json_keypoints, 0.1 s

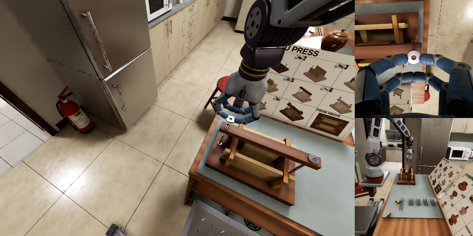R 628 213 188, 0 0 -100, 1 100 0, 17, tips 19 -17 131, 18 17 132, -18 5 130, -18 -6 130. Base. Camera 294 226 534, 55 29 -78, 47 -88 0
{"arm": {"points": [628.1, 212.2, 307.9, 627.6, 193.8, 187.9, 627.9, 231.3, 188.0], "thumb": [18.9, -16.5, 131.4], "index": [18.4, 16.9, 131.7], "middle": [-18.4, 5.4, 130.3], "ring": [-18.4, -6.0, 130.2]}, "base": [0.0, 0.0, 0.000]}

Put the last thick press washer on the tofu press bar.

{"arm": {"points": [628.2, 212.2, 293.3, 627.8, 201.1, 173.2, 628.0, 224.1, 173.3], "thumb": [18.8, -9.6, 127.8], "index": [18.4, 6.0, 125.7], "middle": [-18.4, -2.5, 125.9], "ring": [-18.4, 2.8, 125.2]}, "base": [0.0, 0.2, 0.000]}
